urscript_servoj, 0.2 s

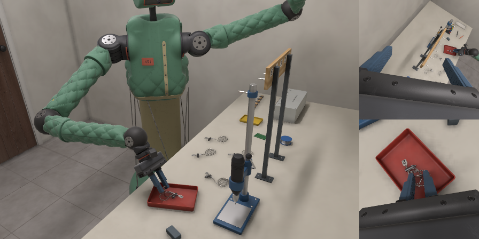R joints 62 32 -70 98 -124 60 18, 871 9 44, 44 43 -79, 70 -71 0, 19. L joints 20 105 20 106 -70 76 10, 597 589 680, 72 -17 -67, -23 -97 0, 110. Torso joints 633. Camera 1718 33 754, -89 5 -46, 7 100 -4
servoj([1.0788, 0.5576, -1.2214, 1.7090, -2.1715, 1.0520, 0.3163]) # right
rq_move(212) # right
servoj([0.3490, 1.8373, 0.3537, 1.8482, -1.2186, 1.3183, 0.1698]) # left
rq_move(0) # left
set_torso([0.633])

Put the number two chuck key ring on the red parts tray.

servoj([1.0747, 0.5681, -1.2403, 1.7057, -2.1736, 1.0267, 0.3160]) # right
rq_move(221) # right
servoj([0.3484, 1.8372, 0.3535, 1.8472, -1.2186, 1.3182, 0.1690]) # left
